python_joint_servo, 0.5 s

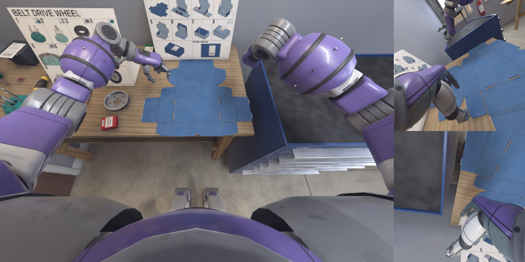R joints 63 44 -59 103 24 -73 -99, 598 -243 201, 93 -34 -12, -2 28 -96, 56, tips 16 -2 125, 15 94 126, 6 43 74, -9 40 66. L joints 60 29 -36 59 87 -77 -70, 547 164 89, 3 -14 -99, -21 97 -14, 37, tips 15 -11 123, 15 -82 124, 6 -44 74, -10 -40 65. Torso joints 523. Base. Head 0 66. Camera 83 0 536, 41 0 -91, 0 -100 0
right.servo_j([1.101, 0.776, -1.022, 1.801, 0.415, -1.266, -1.724])
right.gripper.move(0.056)
right.move_thumb(0.016, -0.002, 0.125)
right.move_index(0.015, 0.094, 0.126)
right.move_middle(0.006, 0.043, 0.074)
right.move_ring(-0.009, 0.040, 0.066)
left.servo_j([1.051, 0.508, -0.627, 1.030, 1.511, -1.336, -1.228])
left.gripper.move(0.037)
left.move_thumb(0.015, -0.011, 0.123)
left.move_index(0.015, -0.082, 0.124)
left.move_middle(0.006, -0.044, 0.074)
left.move_ring(-0.010, -0.040, 0.065)
torso.move(0.523)
base.move(0.000, 0.000, 0.000)
head.move(-0.001, 1.149)

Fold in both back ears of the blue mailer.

right.servo_j([1.094, 0.684, -0.919, 1.727, 0.558, -1.359, -1.527])
right.gripper.move(0.048)
right.move_thumb(0.015, 0.002, 0.124)
right.move_index(0.015, 0.092, 0.125)
right.move_middle(0.007, 0.043, 0.075)
right.move_ring(-0.010, 0.040, 0.066)
left.servo_j([1.050, 0.507, -0.627, 1.028, 1.511, -1.336, -1.229])
left.gripper.move(0.027)
left.move_thumb(0.016, -0.020, 0.114)
left.move_index(0.016, -0.074, 0.114)
left.move_middle(0.006, -0.043, 0.072)
left.move_ring(-0.010, -0.040, 0.064)
